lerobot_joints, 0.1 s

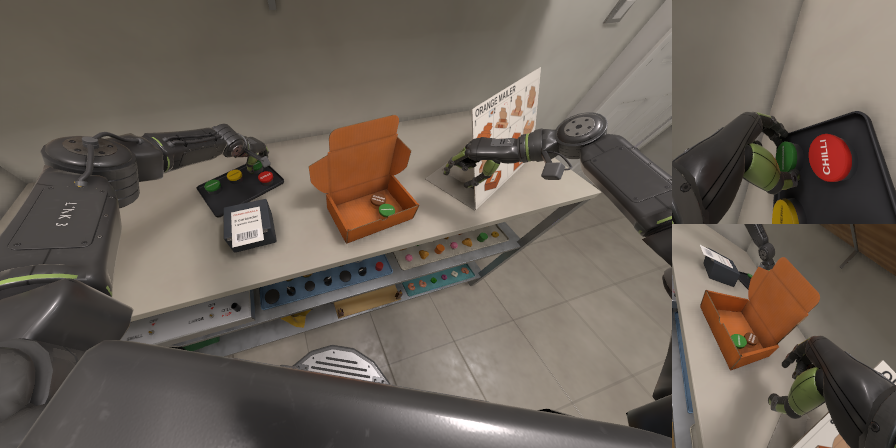R joints 72 50 -67 69 119 -63 -60, 588 -246 1006, 11 23 -97, 39 89 26, 29, tips 15 16 124, 15 77 125, 6 43 74, -10 41 66, -22 39 59. L joints 87 38 -117 53 74 -26 15, 697 383 888, 15 31 -94, -96 25 -7, 50, tips 16 -17 124, 23 -87 125, 6 -77 125, -10 -41 63, -21 -40 57. Torso joints 451. Base. Head 8 54. Camera 98 10 1411, 58 8 -81, 14 -99 0
{"right_j1.pos": 72.4, "right_j2.pos": 50.5, "right_j3.pos": -67.0, "right_j4.pos": 69.5, "right_j5.pos": 118.6, "right_j6.pos": -62.5, "right_j7.pos": -59.6, "right_grip.pos": 30, "right_thumb_x.pos": 15.1, "right_thumb_y.pos": 16.4, "right_thumb_z.pos": 124.1, "right_index_x.pos": 15.4, "right_index_y.pos": 77.4, "right_index_z.pos": 125.3, "right_middle_x.pos": 6.2, "right_middle_y.pos": 43.4, "right_middle_z.pos": 73.9, "right_ring_x.pos": -9.7, "right_ring_y.pos": 40.5, "right_ring_z.pos": 66.0, "right_little_x.pos": -21.7, "right_little_y.pos": 39.2, "right_little_z.pos": 59.3, "left_j1.pos": 86.9, "left_j2.pos": 38.1, "left_j3.pos": -116.8, "left_j4.pos": 53.0, "left_j5.pos": 74.0, "left_j6.pos": -26.1, "left_j7.pos": 15.4, "left_grip.pos": 52, "left_thumb_x.pos": 16.0, "left_thumb_y.pos": -16.5, "left_thumb_z.pos": 124.2, "left_index_x.pos": 23.4, "left_index_y.pos": -87.0, "left_index_z.pos": 125.3, "left_middle_x.pos": 6.1, "left_middle_y.pos": -76.7, "left_middle_z.pos": 125.4, "left_ring_x.pos": -10.1, "left_ring_y.pos": -40.6, "left_ring_z.pos": 62.8, "left_little_x.pos": -21.5, "left_little_y.pos": -39.5, "left_little_z.pos": 57.1, "t1.pos": 451.3, "forward.pos": 0.0, "left.pos": 0.0, "turn_left.pos": 0.0, "pan.pos": 8.1, "tilt.pos": 53.6}

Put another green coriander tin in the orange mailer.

{"right_j1.pos": 72.4, "right_j2.pos": 50.5, "right_j3.pos": -67.0, "right_j4.pos": 69.6, "right_j5.pos": 118.5, "right_j6.pos": -62.5, "right_j7.pos": -59.6, "right_grip.pos": 31, "right_thumb_x.pos": 15.2, "right_thumb_y.pos": 15.8, "right_thumb_z.pos": 123.8, "right_index_x.pos": 15.4, "right_index_y.pos": 77.3, "right_index_z.pos": 125.3, "right_middle_x.pos": 6.2, "right_middle_y.pos": 43.4, "right_middle_z.pos": 73.6, "right_ring_x.pos": -9.7, "right_ring_y.pos": 40.6, "right_ring_z.pos": 66.2, "right_little_x.pos": -21.5, "right_little_y.pos": 39.5, "right_little_z.pos": 59.4, "left_j1.pos": 86.9, "left_j2.pos": 38.2, "left_j3.pos": -116.9, "left_j4.pos": 53.1, "left_j5.pos": 74.0, "left_j6.pos": -26.3, "left_j7.pos": 15.3, "left_grip.pos": 36, "left_thumb_x.pos": 15.0, "left_thumb_y.pos": -25.5, "left_thumb_z.pos": 123.2, "left_index_x.pos": 22.9, "left_index_y.pos": -79.8, "left_index_z.pos": 125.2, "left_middle_x.pos": 6.1, "left_middle_y.pos": -69.5, "left_middle_z.pos": 123.3, "left_ring_x.pos": -10.1, "left_ring_y.pos": -40.6, "left_ring_z.pos": 60.4, "left_little_x.pos": -20.5, "left_little_y.pos": -40.5, "left_little_z.pos": 55.1, "t1.pos": 451.3, "forward.pos": 0.0, "left.pos": 0.1, "turn_left.pos": 0.0, "pan.pos": 8.0, "tilt.pos": 53.6}
